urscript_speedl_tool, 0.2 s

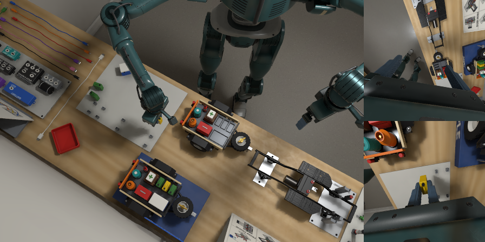R -98 1182 409, 0 100 0, -47 0 -88, 16. L 393 903 316, 0 100 0, -89 0 -46, 110. Base. Camera 2172, 0 95 32, 100 0 0

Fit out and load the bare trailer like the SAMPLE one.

speedl(in_tool([0.156, -0.092, -0.071, 0.01, -0.03, 1.28]), a=5) # right
rq_move(255) # right
speedl(in_tool([0.000, 0.000, 0.000, 0.00, 0.00, 0.00]), a=5) # left
rq_move(0) # left
set_base([0.000, 0.000, 0.00])
